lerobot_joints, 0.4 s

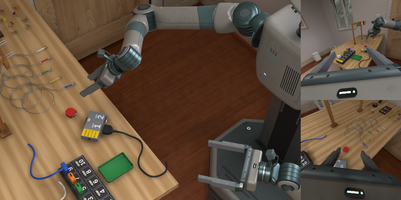R joints 59 57 -50 112 -146 106 87, 664 -504 162, 47 -50 -73, -79 -61 -8, 83. L joints 30 30 -11 132 -112 61 -6, 586 91 282, 55 -82 -12, -83 -55 -4, 128. Torso joints 596. Camera 1209 586 1614, -38 -48 -79, -78 63 -1
{"right_j1.pos": 59.4, "right_j2.pos": 57.4, "right_j3.pos": -49.5, "right_j4.pos": 111.8, "right_j5.pos": -145.7, "right_j6.pos": 106.1, "right_j7.pos": 87.0, "right_grip.pos": 65, "left_j1.pos": 29.8, "left_j2.pos": 30.2, "left_j3.pos": -10.7, "left_j4.pos": 132.3, "left_j5.pos": -112.0, "left_j6.pos": 60.7, "left_j7.pos": -6.0, "left_grip.pos": 100, "t1.pos": 596.0}

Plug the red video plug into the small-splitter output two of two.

{"right_j1.pos": 69.9, "right_j2.pos": 45.2, "right_j3.pos": -71.9, "right_j4.pos": 87.1, "right_j5.pos": -149.4, "right_j6.pos": 106.2, "right_j7.pos": 103.7, "right_grip.pos": 59, "left_j1.pos": 29.8, "left_j2.pos": 30.2, "left_j3.pos": -10.7, "left_j4.pos": 132.3, "left_j5.pos": -111.9, "left_j6.pos": 60.7, "left_j7.pos": -6.0, "left_grip.pos": 100, "t1.pos": 595.7}
